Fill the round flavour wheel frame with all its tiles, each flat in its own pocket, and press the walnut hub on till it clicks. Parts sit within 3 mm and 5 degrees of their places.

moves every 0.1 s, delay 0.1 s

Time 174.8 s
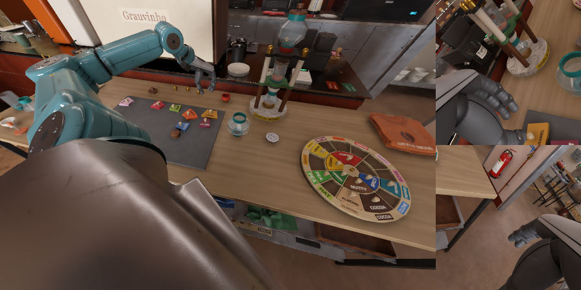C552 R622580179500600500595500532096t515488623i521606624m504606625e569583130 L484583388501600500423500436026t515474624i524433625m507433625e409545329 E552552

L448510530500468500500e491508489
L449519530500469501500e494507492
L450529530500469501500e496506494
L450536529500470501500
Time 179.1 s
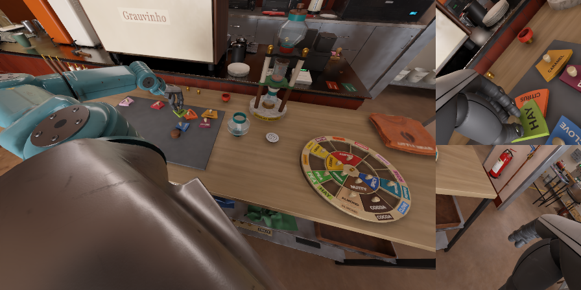C552 R622580179500600500595500532096t515488623i521606624m504606625e569583130 L453607386499600501453500412008t515465624i523442626m506443625e395544311 E552552

L539501448499531499500e497495495
L541501449499531500500e500496502
L544501450499531500500t499494498e505499510
L546501451499530500500
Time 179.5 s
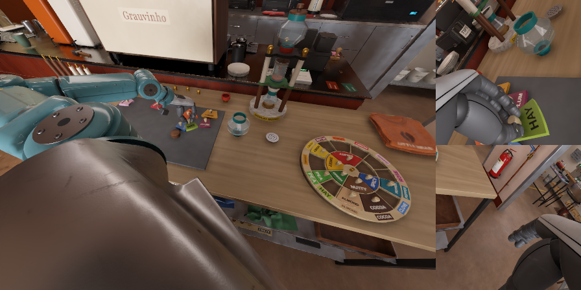C552 R622580179500600500595500532096t515488623i521606624m504606625e569583130 L469607364499600501419500442008t515465624i523442626m506443625e393543308 E552552

L549501453499529500500
L551500454499528499500
L553501456499527499500
L555501458499526500500
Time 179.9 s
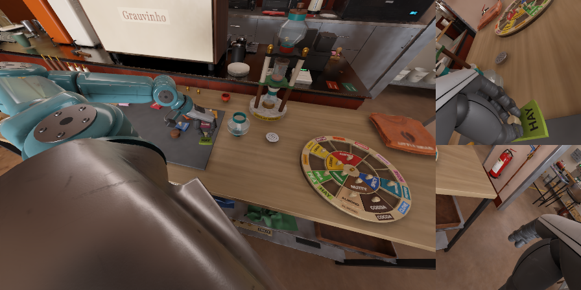C552 R622580179500600500595500531096t515488623i521606624m504606625e569583130 L490607344500600501402500481007t514465624i523442625m506443625e399541319 E552552

L557500460499525500500
L559500462499524500500
L561500465499522499500e573495542
L563500467500521499500e581492534
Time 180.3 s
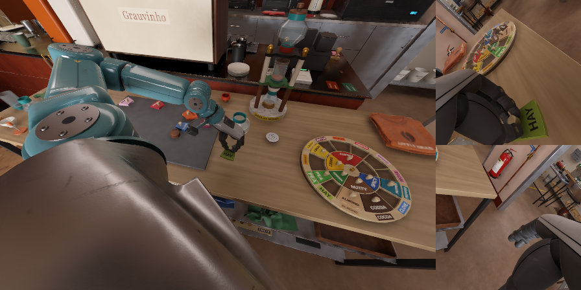C552 R622580179500600500595500531096t515488623i521606624m504606625e569583130 L514607327499600500402499518007t514465624i523442625m506443625e421540340 E552552

L565500470500519500500e583492525
L566500472500518500500e583496514
L568499476500516499500e581499503
L568499478500514499500e578501494
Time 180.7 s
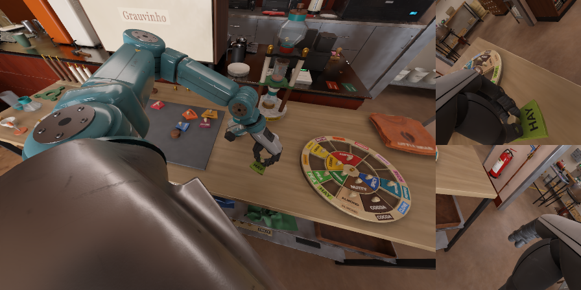C552 R622580179500600500595500531096t515488623i521606624m504606625e569583130 L541608314499600500411499546007t514465624i523442625m506443625e457538351 E552552

L569500481500513499500e572506487
L569501484500512499500e568511480
L570500486500510499500
L569502489500508499500
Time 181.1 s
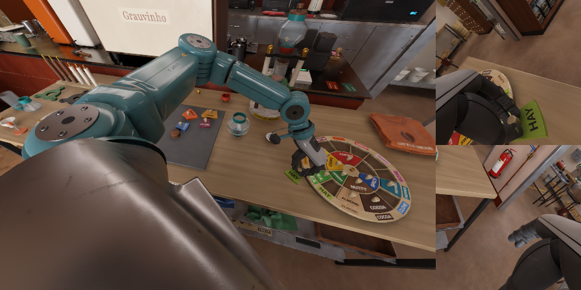C552 R622580179500600500595500531096t515488623i521606624m504606625e569583130 L570608305499600500422499562007t514465624i523442625m506443625e488540346 E552552

L563507492500506499500
L554513495500505499500
L539516497
L524518499501501500500
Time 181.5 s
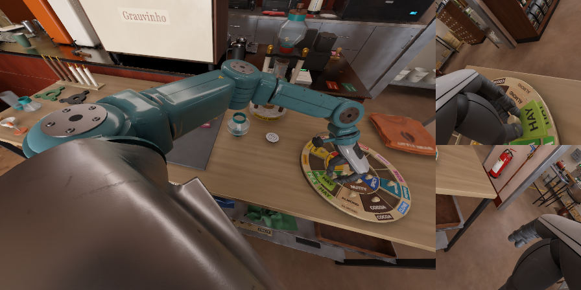C552 R622580179500600500595500531096t515488623i521606624m504606625e569583130 L597610301500600499429500570007t514465624i523442625m506443625e513549329 E552552

L511515501
L503511501
L501506502
hold
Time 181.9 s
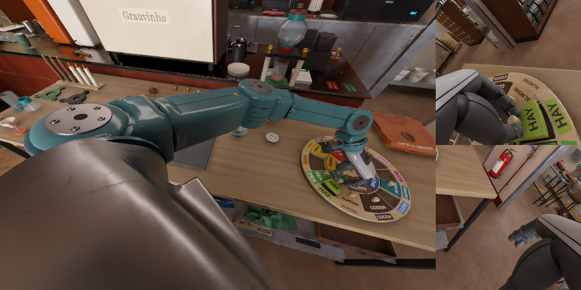C552 R622580179500600500595500532096t515488623i521606624m504606625e569583130 L604616301499600500430500571007t514465624i523442625m506443625e520553321 E552552

hold
hold
L498501500500498499500
L498502499500497499500
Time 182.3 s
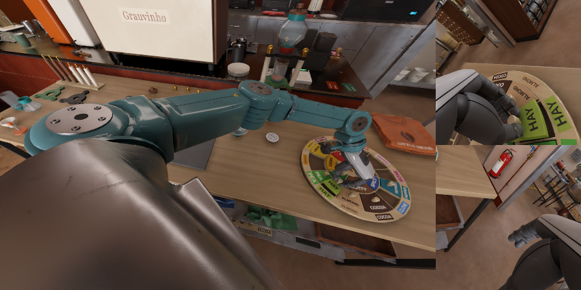C552 R622580179500600500595500532096t515488623i521606624m504606625e569583130 L604617301500600500429500571007t514465624i523442625m506443625e520554320 E552552

L498504499500497500500
L499505499
L500505499t501494498
L500505500
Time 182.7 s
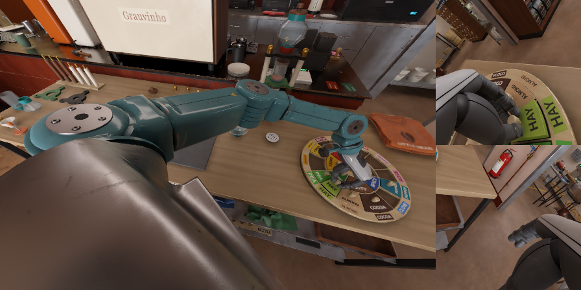C552 R622580179500600500595500532096t515488623i521606624m504606625e569583130 L603619300500600500427500568007t514465624i523442625m506443625e518554322 E552552

L500506500
L500506500
L500504500
L500503500
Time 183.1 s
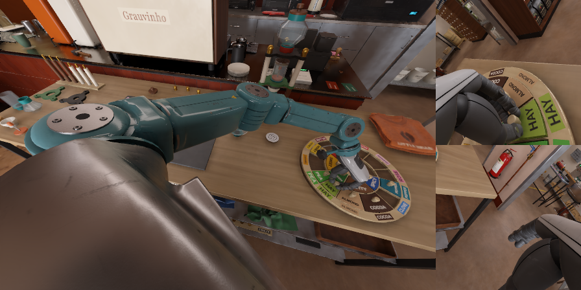C552 R622580179500600500595500532096t515488623i521606624m504606625e569583130 L603621300500600500427500568007t515465624i523442626m506443625e518556321 E552552

hold
hold
hold
hold
Lt501495499i500503499m500502499
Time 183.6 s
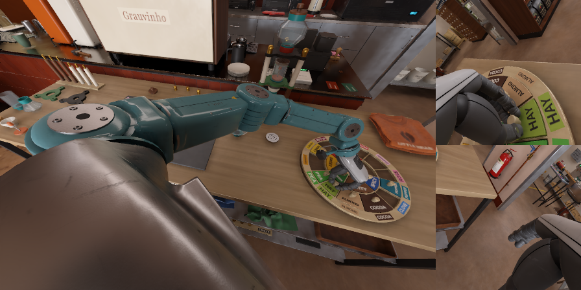C552 R622580179500600500595500532096t515488623i521606624m504606625e569583130 L603621300500600500427500568007t515465624i523442625m506443625e519556321 E552552

Lt500498500i500501500m500501500
Lt500501500i500499500m500499500
L500500500i500498500m500498500
Lt500502500i500498500m500497500
Lt500502500i500497500m500497500
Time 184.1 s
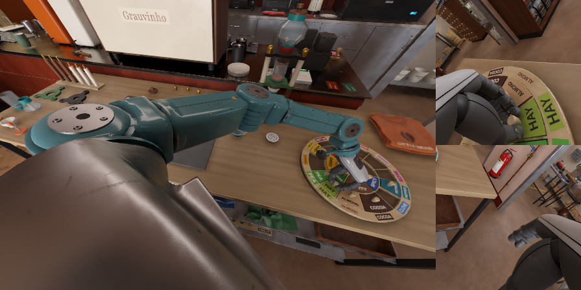C552 R622580179500600500595500532096t515488623i521606624m504606625e569583130 L603621300500600500427500568011t514466624i524441626m506441625e519556321 E552552

Lt500506500i500494500m500493500
Li500493500m500493500
Lt501505500
hold
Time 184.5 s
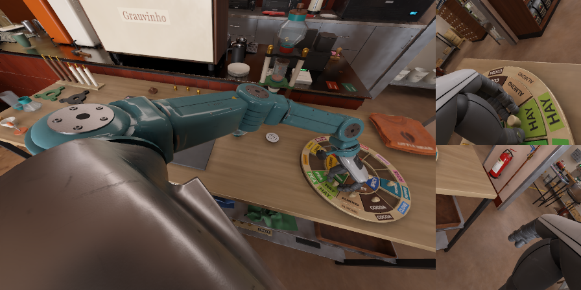C552 R622580179500600500595500532096t515488623i521606624m504606625e569583130 L603621300500600500427500568023t514472624i524434626m506434625e519556321 E552552

hold
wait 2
L500499500
L500498500
L500493500
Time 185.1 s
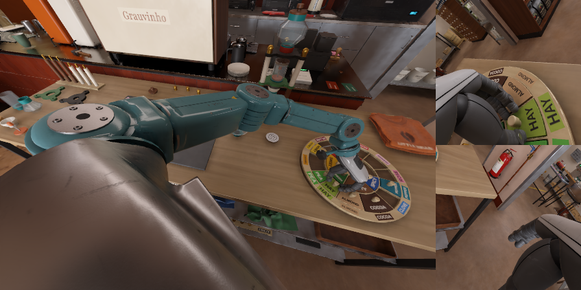C552 R622580179500600500595500532096t515488623i521606624m504606625e569583130 L603621300500600500427500568026t515474624i524433626m506433625e519556321 E552552

L500487500e500489504
L498477502e497482510
L494467505500498500500
L483459511500494500500
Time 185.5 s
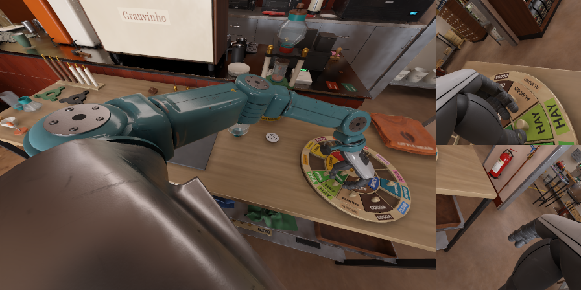C552 R622580179500600500595500532096t515488623i521606624m504606625e569583130 L602614301500600500427500568026t515474624i524433626m506433625e518552323 E552552

L471455518500490500500
L457454528500486500500m501500500e450461541
L446456534499483500500e438458539
L438462538499480501500
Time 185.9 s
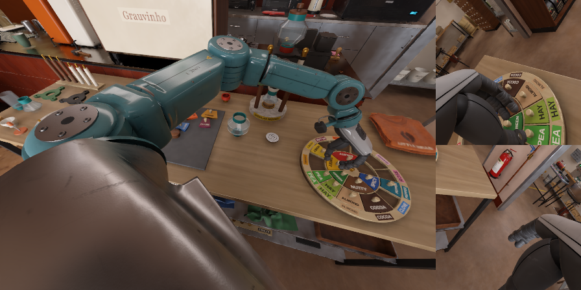C552 R622580179500600500595500532096t515488623i521606624m504606625e569583130 L588595310501600501416500555026t515474624i524433626m506433625e504538338 E552552

L435469540499479501500
L434480542499478501500
L434490542500478501500
L434497542500478501500e425501502
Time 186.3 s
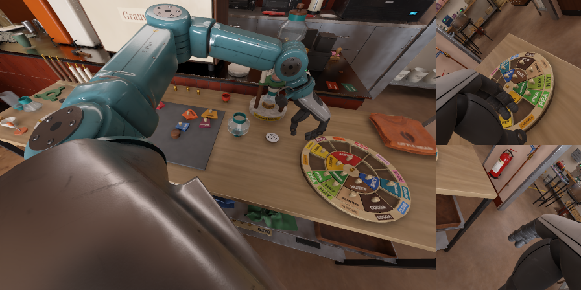C552 R622580179500600500595500532096t515488623i521606624m504606625e569583130 L561584327501600500403501526026t515474624i524433626m507433625e472527349 E552552

L435500542500479501500
L435501542500479501500
L435501542500478501500
L435500542500478501500
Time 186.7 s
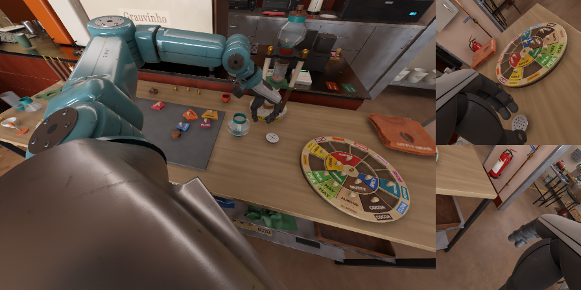C552 R622581179500600500595500532096t515488623i521606624m504606625e569584131 L534584345501600500400501495026t515474624i524433626m507433625e441531348 E552552

L434500542500478501500
L434501542500478501500e451524468
L434501543500478501500e459527467
L435500543500479501500
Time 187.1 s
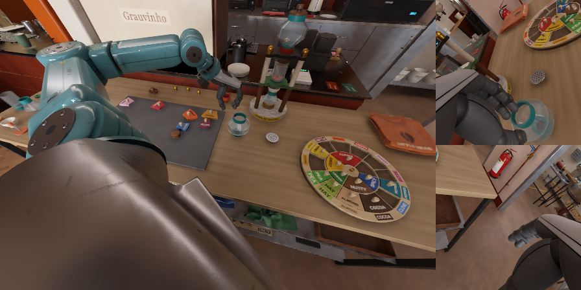C552 R622580179500600500595500531096t515488623i521606624m504606625e569583130 L506583362501600500407501463026t515474624i524433626m507433625e416539336 E552552

L434500543500479501500
L433501542500478502500
L434500542500478501500e485513479
L435500543501478501500e489512483
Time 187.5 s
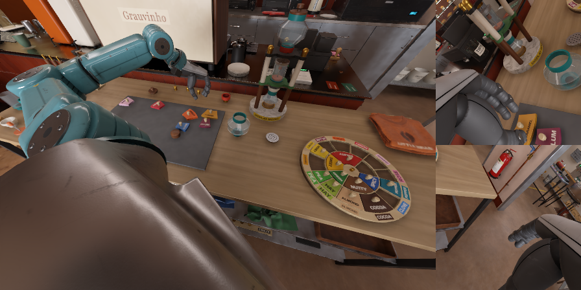C552 R622580179500600500595500532096t515488623i521606624m504606625e569583130 L478583380501600499423500436026t515474624i524433626m507433625e403547323 E552552

L435503543501478501500e493506489
L434510542500478501500e495501493
L435518542500479501500e498503496
L435529542501479501500
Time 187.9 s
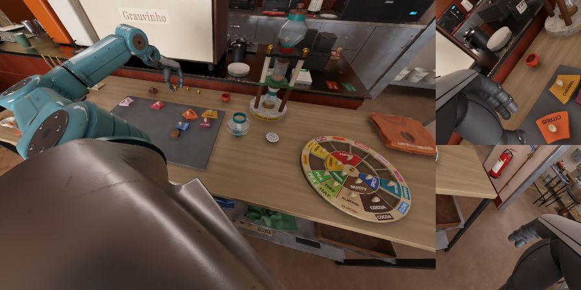C552 R622580179500600500595500532096t515488623i521606624m504606625e569583130 L450586398501600499448500415026t515474624i524433626m507433625e399550317 E552552

L437536542501479501500
L442541538501480501500
L450542533501483501500e512499516
L464540524501488501500e513502515
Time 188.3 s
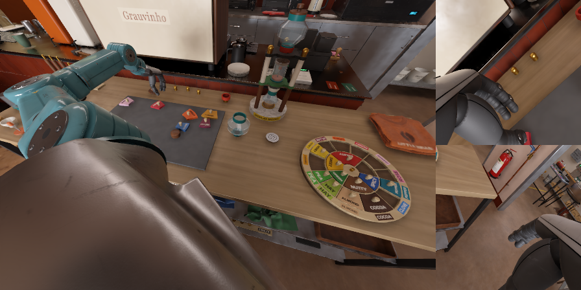C552 R622580179500600500595500532096t515488623i521606624m504606625e569583130 L424602414501600499475500403026t515474624i524433626m507433625e401550320 E552552

L478535516501493501500e513503516
L489526509501496501500
L496517504
L499509501
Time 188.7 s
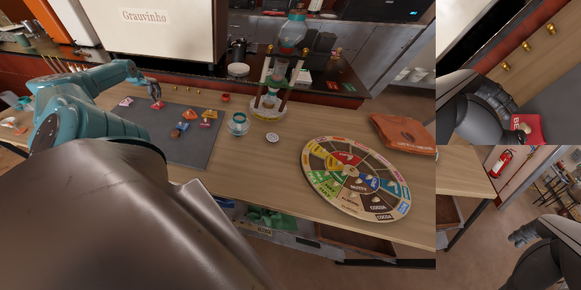C552 R622580179500600500595500532096t515488623i521606624m504606625e569583130 L416615419501600500485500401026t515474624i524433626m507433625e406551326 E552552

hold
hold
hold
L501505501t500495500i500506500m500506500
L500511501t500489500m500510500
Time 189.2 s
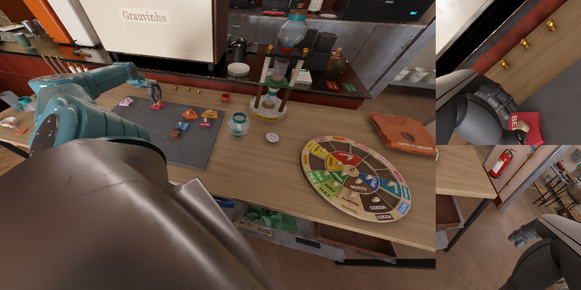C552 R622580179500600500595500532096t515488623i521606624m504606625e569583130 L416616419500600500485500401026t515474624i524433626m507433625e407551326 E552552

L500514500i500506500m500505500
L500513500t500496500i500506500m500505500
L500508500i500502500m500501500
Lt500497499i499502499m499504499
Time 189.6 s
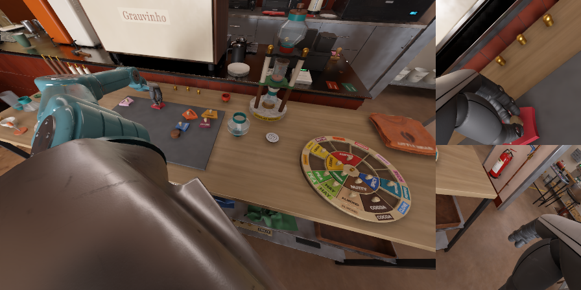C552 R622580179500600500595500532096t515488623i521606624m504606625e569583130 L416621420500600500485500401010t515465624i524440626m507440625e408552327 E552552

Lt501494498
Lt501492498i500503499m500504499
Li500504499
Lt500494498
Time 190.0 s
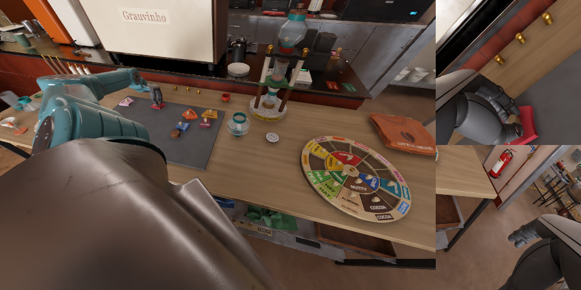C552 R622580179500600500595500532096t515488623i521606624m504606625e569583130 L416622420500600500485500401008t515464624i523440625m506443625e408552328 E552552

Lt500496499
L500496500i499503499
L500490500
L500483500
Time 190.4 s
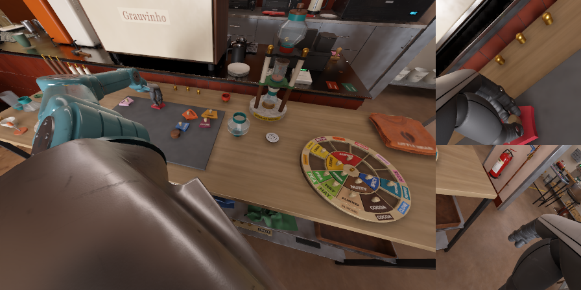C552 R622580179500600500595500532096t515488623i521606624m504606625e569583130 L416622420500600500485500401008t515465624i524441625m507443626e408552327 E552552

L500478500
L500476500
L500477500
L500482500
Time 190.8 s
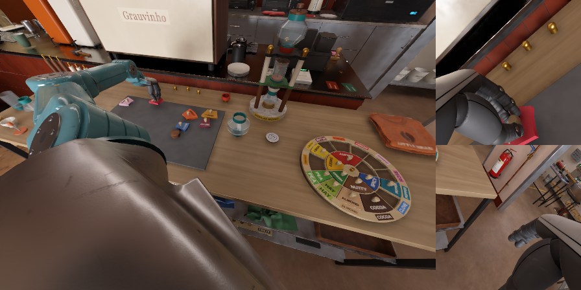C552 R622580179500600500595500532096t515488623i521606624m504606625e569583130 L416613420500600500485500401008t515465624i524441625m507443625e406550326 E552552

L500488500
L500494500
hold
hold
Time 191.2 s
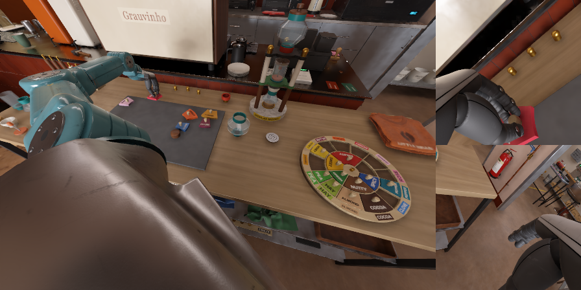C552 R622580179500600500595500532096t515488623i521606624m504606625e569583130 L416607420500600500485500401008t515465624i524441625m507443625e405549325 E552552

hold
B503497501
B510489505
L501499500 B520478511
B529469516
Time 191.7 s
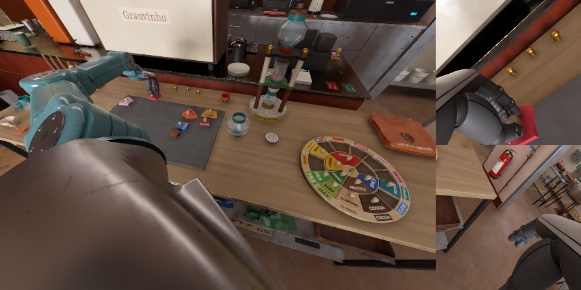C552 R622580179500600500595500531096t515488623i521606624m504606625e570583130 L416608420501600500485500401008t515465624i524441625m507443625e406549325 E552552

B535462519
B538460520
B537461520
B533465518
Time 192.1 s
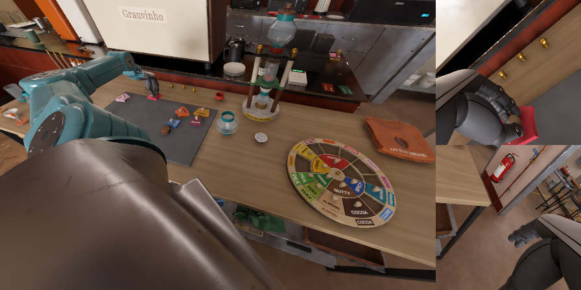C552 R622580179500600500595500531096t515488623i521606624m504606625e569583130 L416607420500600500485500401008t515465624i524441625m507443625e405549325 E552552

B526472514
B516482509
L498501500 B506493504
L497501500500500500500 B505494503
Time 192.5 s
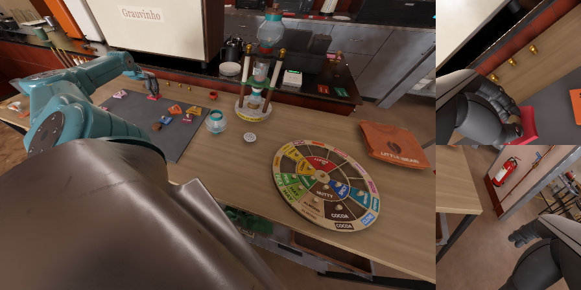C552 R621581179499600500595501532096t515488623i521606624m504606625e568583130 L415607420500600500485500401008t515465624i524441625m507443625e404549325 E552552

L498501500 B512484507
B521471513
B528461517
B532455520
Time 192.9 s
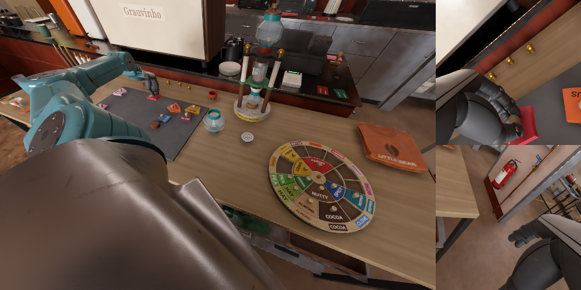C552 R622580179500600500595500531096t515488623i521606624m504606625e570583130 L416608419500600500485500401008t515465624i524441625m507443625e406549325 E552552

B533455520
B530458519
B525465516
B518475512
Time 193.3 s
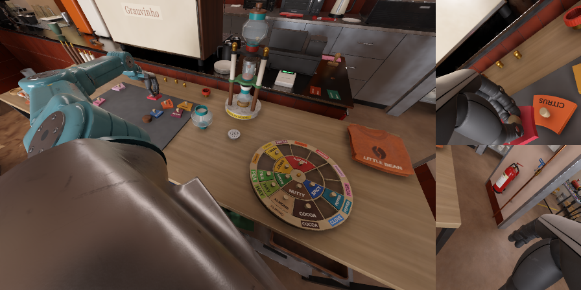C552 R621580179500600500595500532096t515488623i521606624m504606625e569583130 L415607419500600500485500401008t515465624i524441625m507443625e405549325 E552552

B510487506
hold
hold
hold
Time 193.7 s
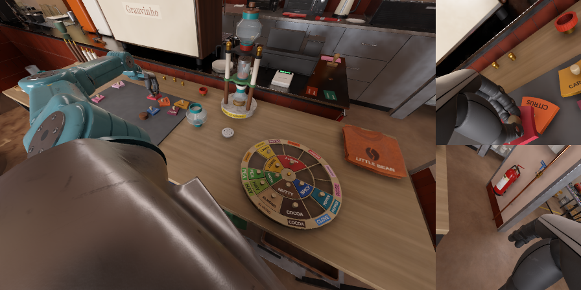C552 R622580179500600500595500532096t515488623i521606624m504606625e569583130 L415607419500600500485500401008t515465624i524441625m507443625e405549325 E552552

hold
Lt499495498i500502499
hold
hold
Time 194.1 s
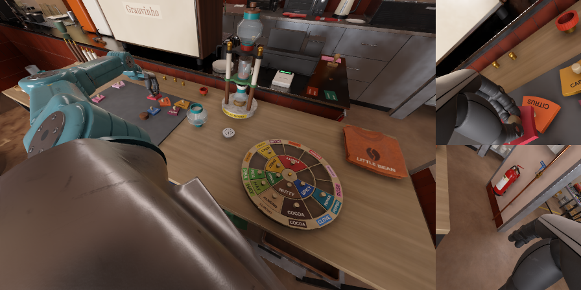C552 R622580179500600500595500532096t515488623i521606624m504606625e569583130 L416607419500600500485500401008t515465624i524441625m507443625e405549325 E552552

hold
L500500498500501500500
L500500493500503500500
L501500483500509500500
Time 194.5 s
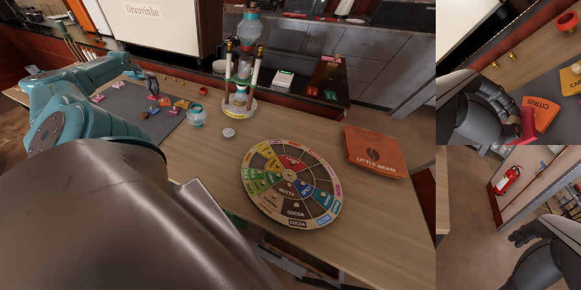C552 R622580179500600500595500532096t515488623i521606624m504606625e569583130 L416607419500600500484500401008t515465624i524441625m507443626e405549325 E552552

L502500471500515500500
L504500457500522499500
L507500446499527499500
L513500440499531500500t501494499i499502500m499504498e482515458
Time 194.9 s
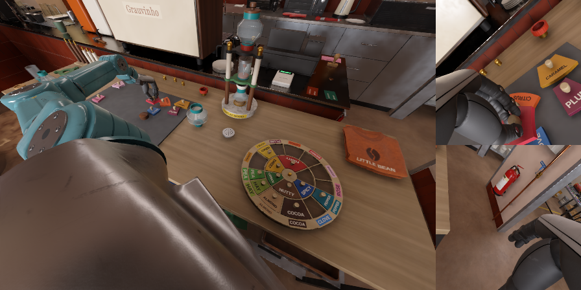C552 R622580179500600500595500532096t515488623i521606624m504606625e569583130 L417607408500600500464500407008t514465624i524441625m507443626e398553315 E552552

L518500437500533500500t501493499e486516459
L525500438500533499500t501493498i499503499
L530500439499533499500m500504498
L537500441499532500500
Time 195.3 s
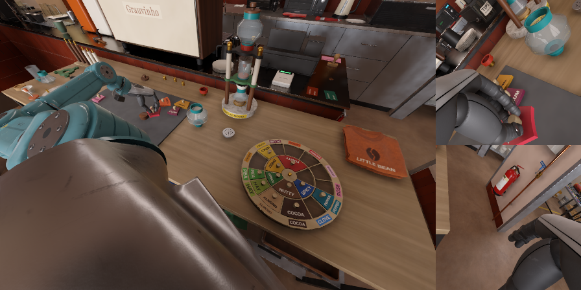C552 R622580179500600500595500531096t515488623i521606624m504606625e569583130 L424607382500600501426501432007t515464624i524440626m506444625e392559297 E552552

L543500444499531500500e497504482
L550500448499530499500e499504490
L556500453499528499500e501501502
L561500457498526500500e502499513
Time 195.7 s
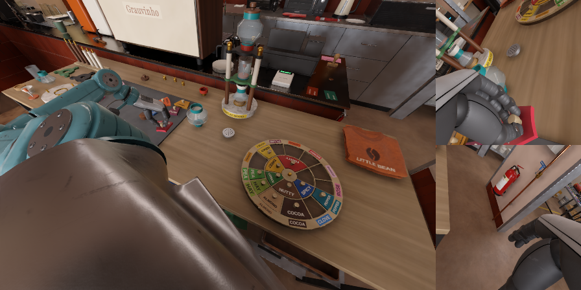C552 R622580179500600500595500531096t515488623i521606624m504606625e569583130 L441607358500600501404500471007t515464624i524441625m506444625e390560289 E552552

L565500461499524500500e505497525
L568500466499521499500e510496537
L570500470499519499500e516492550
L572500475499517499500
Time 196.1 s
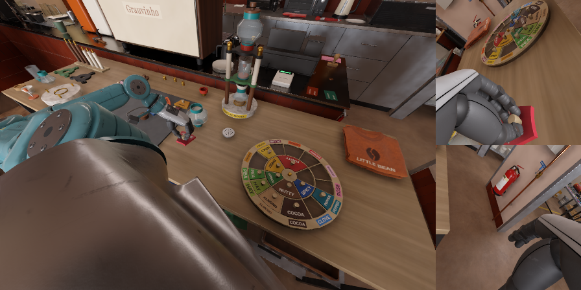C552 R622580179500600500595500531096t515488623i521606624m504606625e569583130 L468607342500600501400500506007t515464624i524441625m506444625e392559298 E552552

L574500478499516499500e537470574
L574499482500514500500
L571500485500512500500
Re500500499 L572500488500510499500e577461560
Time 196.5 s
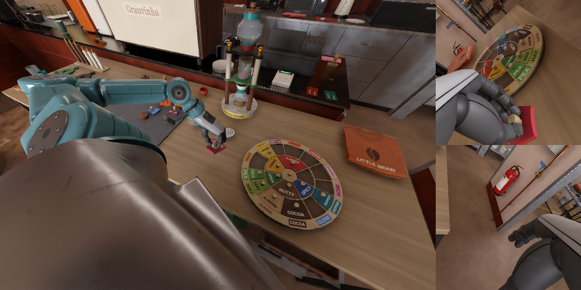C552 R622580179500600500595500531096t515488623i521606624m504606625e569583130 L499607332500600500404499529007t515464624i524441625m506444625e408548328 E552552

L575500490500509499500e585473546
L578500490499509499500e588486533
L579499493499508499500e585491521
L578500494500507499500e583495510
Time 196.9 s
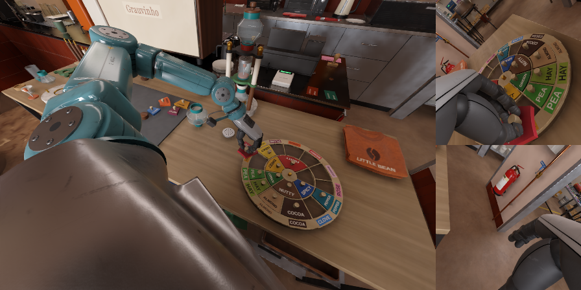C552 R622580179500600500595500531096t515488623i521606624m504606625e569583130 L529607328499600500410499543007t515464624i524441625m506444625e441535348 E552552

L578501497500505499500e578502501
L578500499500504499500e574508493
L576502500500504499500e573511485
L570506501501504499500e566516479
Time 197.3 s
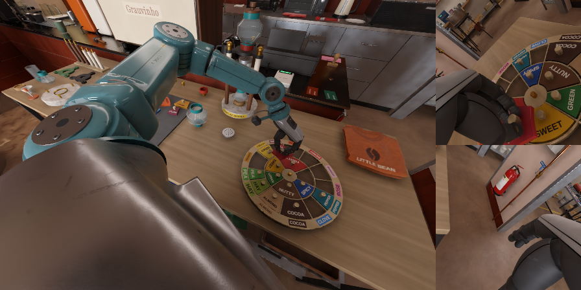C552 R622580179500600500595500531096t515488623i521606624m504606625e569583130 L561607327499600499414500550007t515464624i524441625m506444625e475535350 E552552

L561511501e557521476
L544516501500501499500e543522478
L529517501
L516514501
